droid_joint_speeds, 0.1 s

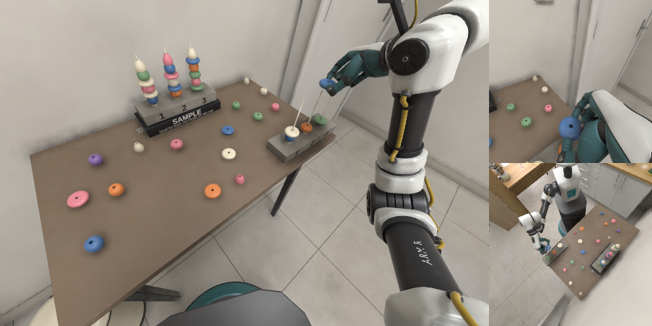R joints 64 42 119 49 -111 64, 572 -339 188, 26 44 -86, 86 -51 0, 21, tips 16 21 107, 17 71 108, 6 44 66, -10 41 59, -22 40 54. Torso joints 138. Base. Head -14 37. Camera 207 -25 409, 59 -19 -79, -24 -97 6

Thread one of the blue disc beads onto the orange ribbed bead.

[-0.16, 0.09, 0.08, 0.05, 0.13, 0.07, 0.94, 0.000, 0.000, 0.000, 0.000, 0.000, 0.000, 0.000, 0.000, 0.000, 0.001, 0.010, -0.010, 0.007, 0.010, -0.011, 0.000, 0.000, 0.000, 0.00, 0.00, 0.00]
